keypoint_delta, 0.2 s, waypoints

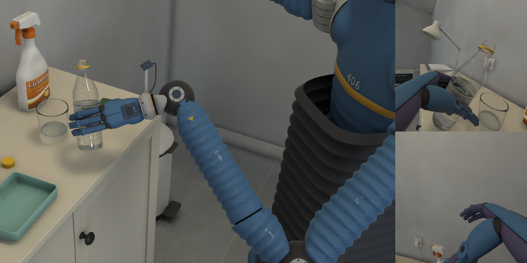R -100 458 1531, -61 49 -62, -79 -38 48, 116, tips 15 -27 139, 23 111 142, 6 111 142, -11 111 137. L -211 851 1198, -79 53 32, 52 28 81, 50, tips 15 -7 146, 22 -72 142, 6 -73 143, -11 -82 138. Camera 953, 5 59 81, 100 -8 0

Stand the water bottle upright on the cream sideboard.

R500500500500500500500500500 L502511497497471517507489541t501477501i499521495m500510496r500506499
